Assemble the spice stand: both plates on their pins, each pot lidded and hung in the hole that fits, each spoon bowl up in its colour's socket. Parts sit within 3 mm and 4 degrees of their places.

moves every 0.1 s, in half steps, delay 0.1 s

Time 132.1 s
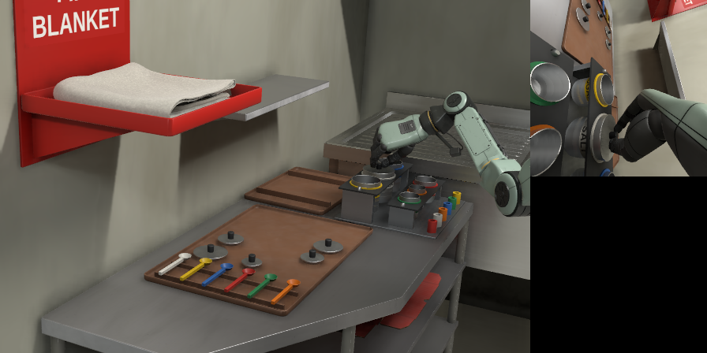C517 R583647770471576558406490467005t519539648i521574650m508554575r486551567e648633673

Rt501498500i500502500
Rt501497500
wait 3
Rt502498500
hold
hold
Rt502499501
R500486500t502495501i499504500m500500502r500499503
R497462497t502493501m500496505r500499506
R479458480t500496501m500500507r500498509
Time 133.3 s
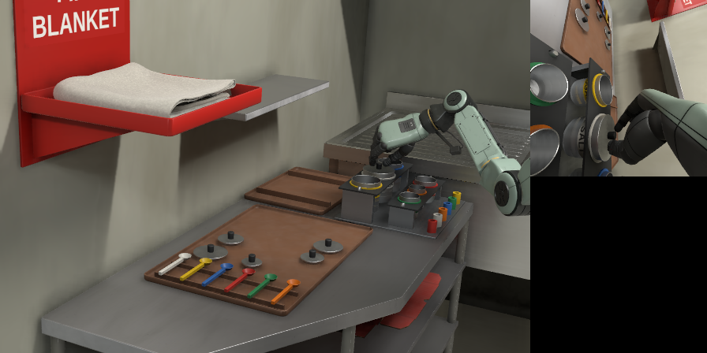C517 R583643770471576558406490467012t521533649i521577650m509553578r486550570e648632674

R451480453502500501500t499499500i500502500m500497507r500498508
R430502433504500501500t499501500i500501500m499501509r500499506
R424512426504500501500
R424516426504500501500r500500502
R424516426504500501500m500501502
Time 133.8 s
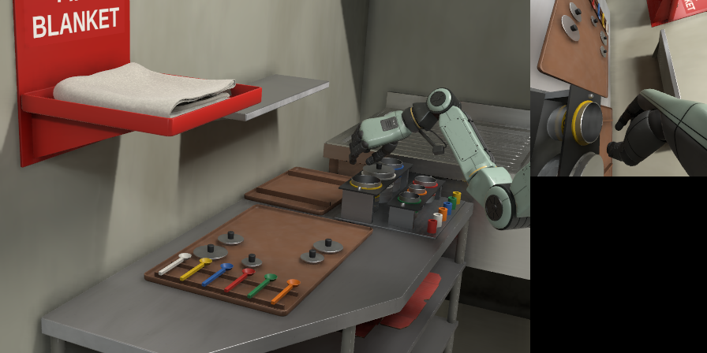C517 R565642752471574560406490467014t520533649i521579650m508552589r486548579e640640663

R425516425504500501500
R425518425
R424518426503500503500
R426516427504500501500
R427516425504500501500
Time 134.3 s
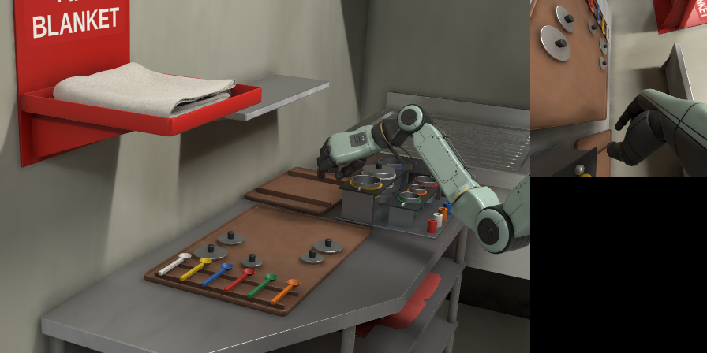C517 R544647732471572563406490467014t520533649i521579650m508553589r486548580e633646649

R425516425
R425518425504498501500
R424516426506498502500
R424518426
R425518425504500501500
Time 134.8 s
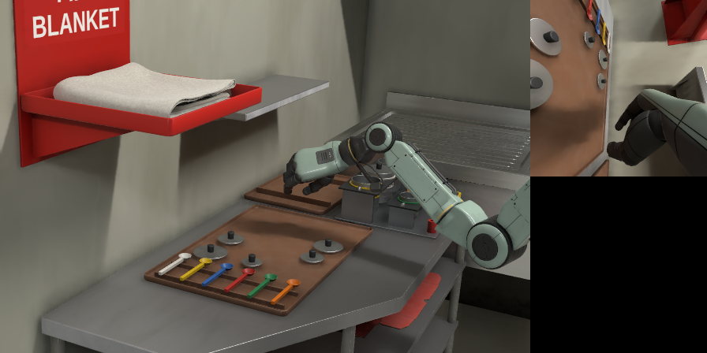C517 R522652711470570565406490466014t520533649i521579650m508553589r486548580e626649637

R427516425
R427516425503500503500
R425516425505500504500
R425518425
R425516425504500501500
